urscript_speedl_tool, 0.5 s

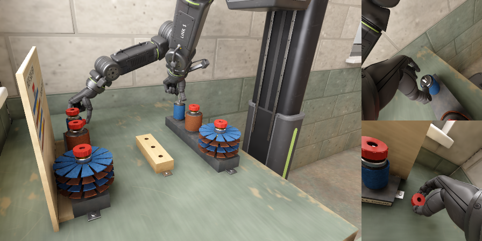R -331 314 713, 3 98 -22, -99 0 -13, 27, tips 13 18 104, 20 58 105, 5 57 105, -8 34 51, -18 33 46. L 6 241 772, 17 98 12, 38 5 -92, 26, tips 13 -13 91, 13 -66 91, 5 -36 62, -8 -34 55, -18 -33 49. Base. Camera 358, 1 39 92, 100 -4 0

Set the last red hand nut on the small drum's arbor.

speedl(in_tool([0.017, -0.189, -0.121, 0.01, 0.00, -0.06]), a=5) # right
rq_move(217) # right
set_thumb([0.000, 0.000, 0.000]) # right
set_index([0.000, 0.000, 0.000]) # right
set_middle([0.000, 0.000, 0.000]) # right
set_ring([0.000, 0.002, -0.007]) # right
set_little([-0.001, 0.002, -0.003]) # right
speedl(in_tool([-0.001, 0.091, -0.058, 0.43, -0.09, -0.20]), a=5) # left
rq_move(173) # left
set_thumb([0.000, 0.000, 0.000]) # left
set_index([0.000, 0.000, 0.000]) # left
set_middle([0.000, 0.000, 0.000]) # left
set_ring([0.000, 0.000, 0.000]) # left
set_little([0.000, 0.000, 0.000]) # left
set_base([0.000, 0.000, 0.000])
